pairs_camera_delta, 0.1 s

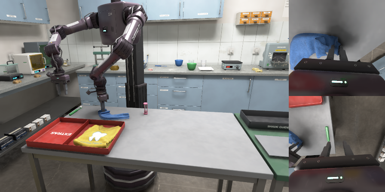R -557 -23 1226, 2 95 32, -98 -4 18, 40. L -294 100 1279, 2 95 30, -41 -27 87, 15. Base. Camera 509, -2 -95 -32

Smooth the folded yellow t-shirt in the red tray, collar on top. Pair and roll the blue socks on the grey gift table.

R: position x=+0 y=+0 z=+0 | L: position x=+2 y=+4 z=-2 rotation rx=+0.3 ry=-0.1 rz=+0.2 grip=-5 | base forward=+0 left=+0 turn_left=+0.0
